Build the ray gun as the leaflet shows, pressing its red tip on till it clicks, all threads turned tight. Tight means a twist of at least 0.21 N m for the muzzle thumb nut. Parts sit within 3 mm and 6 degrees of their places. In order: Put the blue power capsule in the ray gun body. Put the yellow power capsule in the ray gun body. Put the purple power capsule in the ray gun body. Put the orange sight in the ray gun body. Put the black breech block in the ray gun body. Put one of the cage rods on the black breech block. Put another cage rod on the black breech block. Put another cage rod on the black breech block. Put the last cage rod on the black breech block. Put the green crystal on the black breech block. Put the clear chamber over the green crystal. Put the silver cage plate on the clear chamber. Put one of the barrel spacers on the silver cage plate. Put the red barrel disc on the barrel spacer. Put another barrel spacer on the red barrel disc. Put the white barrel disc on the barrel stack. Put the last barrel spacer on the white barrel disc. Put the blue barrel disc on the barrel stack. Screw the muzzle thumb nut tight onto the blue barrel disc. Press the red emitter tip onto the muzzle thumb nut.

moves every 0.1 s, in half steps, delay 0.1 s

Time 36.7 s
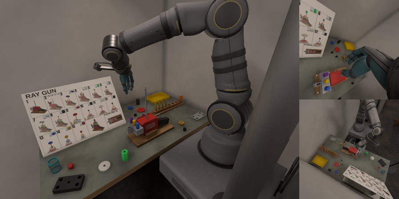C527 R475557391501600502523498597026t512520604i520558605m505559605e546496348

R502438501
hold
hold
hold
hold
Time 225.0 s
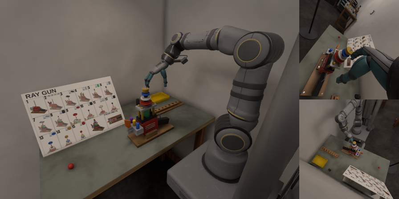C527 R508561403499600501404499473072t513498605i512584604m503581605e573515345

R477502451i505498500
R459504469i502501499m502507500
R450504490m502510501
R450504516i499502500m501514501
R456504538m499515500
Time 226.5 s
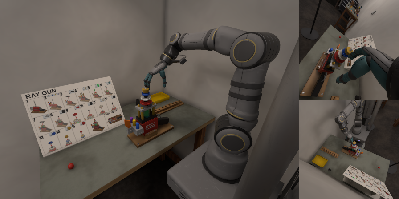C527 R507561403500600501404500471069t513498605i518577606m506581605e570515346

R495500450i502504500
R476502453i501505500m502505500
R459502469
R450504490m502511501
R450504516m500514501
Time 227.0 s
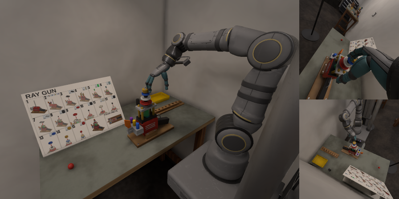C527 R507561394499600501404500471066t513498605i520580606m506572605e577516342

R459504535m499514500
R474502537m496509499
Rm497502499
R496500509m498497500
Rm499494500
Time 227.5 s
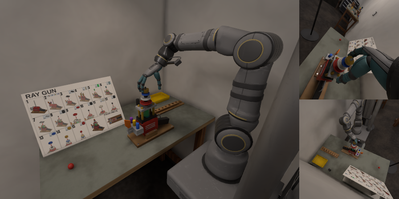C527 R500562398500600500405500470074t513498605i521582605m506588605e570515345

Rm500494500
Rm500496500
Ri498498500m500496500
R501500507
R499500523m500496501
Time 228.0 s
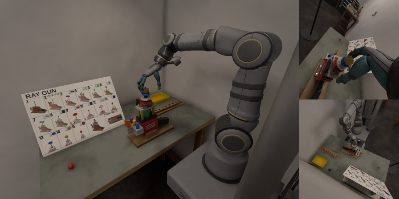C527 R499562398500600500405500470072t513498605i521582605m505583605e570515345

R499498539499502502500i498497500m500496501
R509500550m500496501
R524498547
R539500532i498492502m500501500
R547498511i499491502
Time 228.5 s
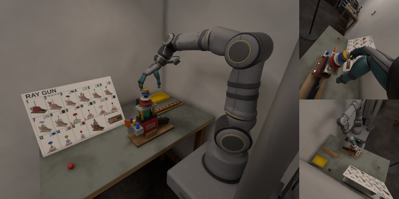C527 R500562404500600500404500471072t513498605i519585604m505579606e566515348

R545500486
R536500467i501496501
R525500456i502501500
R513500449i502503500
R495500450i501504500
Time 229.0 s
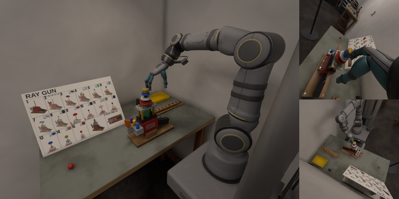C527 R508562402499600500404499471068t513498605i519576606m504580606e572515345

R478500454i501503500
R459502469i500501499m502508499
R449504492499498497500m502512499
R450504516m501516500
R456506538i500501500m500520500
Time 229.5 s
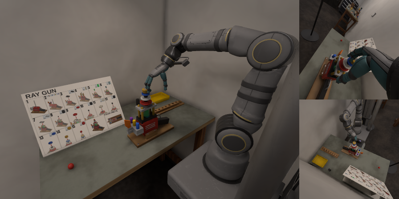C527 R505561394499600500404499471064t513498605i520580605m507569604e576515342

R470504555m498519499
R490504559m496507499
R511500550m497498500
R526498541i498494501m498493501
R542498529i498490502m499492501
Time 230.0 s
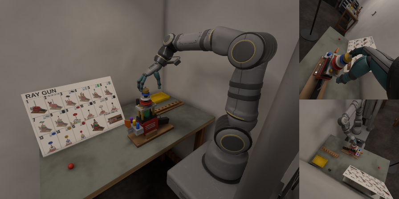C527 R500562401500600500404500470079t513498605i522588604m507590604e567515347

R549498517i499487503m500494501
R531500520i501485503
R500500526i502488502
R460500522i502497501
R438500504i501503500
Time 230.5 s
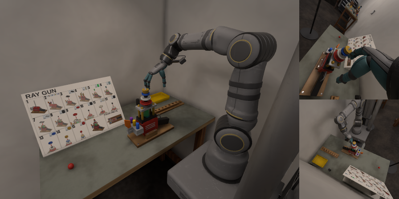C527 R506562406500600500404500471068t513498605i519576606m506581605e566515348

R444500468i501505499
R466500442
R498500443
R521500461i500501500
R522500494
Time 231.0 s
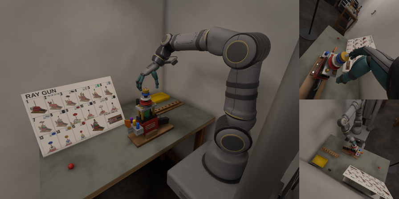C527 R497562401500600500404500471070t513498605i520580605m506581605e566515347

R517500522
R519500536
R528500540i500494502
R542500529i499491502
R549498517i500487503
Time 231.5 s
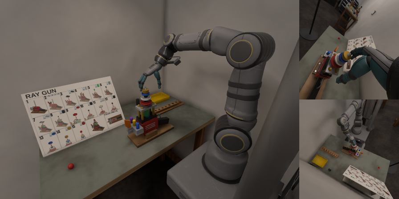C527 R500562403500600500404500471075t513498605i520590603m506581605e566515347

R533498520i502484503
R502498527i503486503
R463500521i503491501
R438502504i501502500
R444502468i500506499
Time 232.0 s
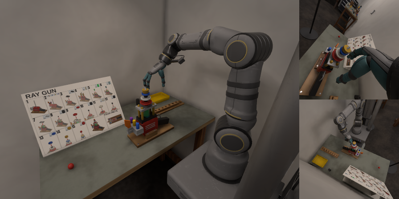C527 R504562408500600500404500471067t513498605i520574606m506581605e564515349

R464500441
R491498440
R506498455
R508500475
hold
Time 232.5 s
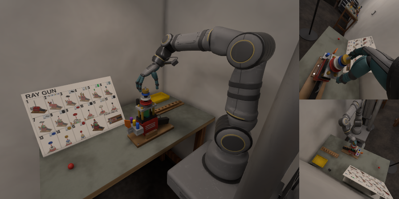C527 R497562399500600500404500471070t513498605i520580605m506581605e567515346

hold
hold
hold
R492500499500478500500t500504500i500495500m500495500
R484500496500454500500
R475500492500434500500t500504500m500495500
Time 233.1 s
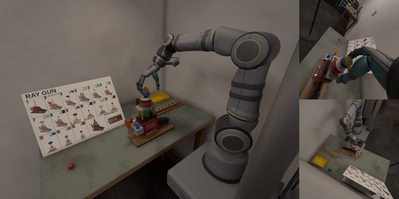C527 R498562398500600500405500470069t513498605i520579605m506580605e568515346

R475500492500428500500t500504500i500495500m500495500
R481500494500426500500t500504500i500495500m500495500
R490500498500426500500i500495500m500495500e423520533
R496500500500424500500t500504500i500495500m500495500
R500500500500424500500t500504500i500495500m500495500
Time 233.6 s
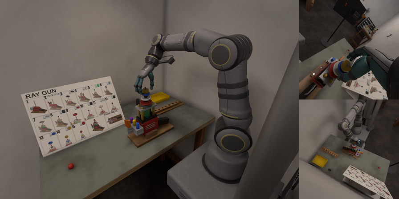C527 R494562396500600500429500429055t513505605i520571605m506572605e555517353

R500500500498426499500i500495500m500495500
R502500501498430499500t500504500i500495500m500495500
R499500502498450499500t500504500i500495500m500495500
Rt500504500i500495500m500495500
R502500501500488500500t500504500i500495500m500495500
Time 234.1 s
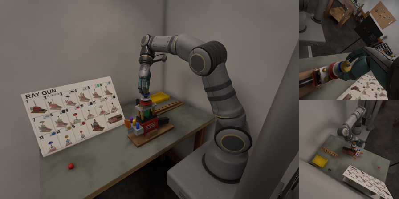C527 R493562396500600500471500404042t513510605i520564605m506565605e543522359

Rt500504500i500495500m500495500
Rt500505500i500495500m500495500
Rt500505500i500495500m500495500
Rt500505500i500495500m500495500
Rt500505500i500500499m500499500
